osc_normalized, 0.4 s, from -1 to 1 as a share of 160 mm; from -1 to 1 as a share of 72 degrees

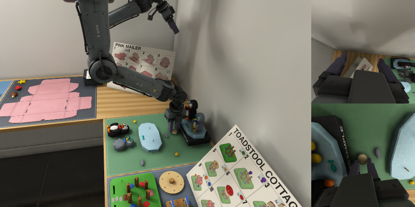R 345 -182 802, 0 0 -100, -98 -21 0, 25. L 410 252 1180, 56 0 -83, 0 -100 0, 94. Base. Camera 107 -920 1514, 15 79 -59, 99 -15 5

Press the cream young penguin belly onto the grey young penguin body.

[-0.293, -0.076, 0.295, 0.001, -0.003, 0.212, 1.00, 0.000, 0.000, 0.000, 0.000, 0.000, 0.000, -1.00, 0.000, 0.000, 0.000]
